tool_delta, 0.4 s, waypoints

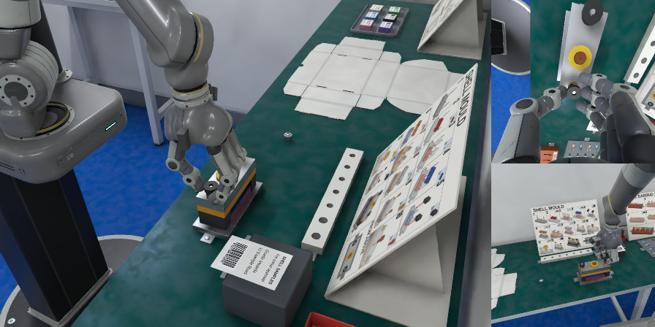R -92 553 655, 7 100 -2, 96 -7 -28, 23, tips 0 -22 175, 30 18 177, 0 23 179, -30 18 177. Camera 670, -3 61 79, 100 5 0

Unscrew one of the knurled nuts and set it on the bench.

R499502500500506418485t500507498i500499500m500491498r500499500
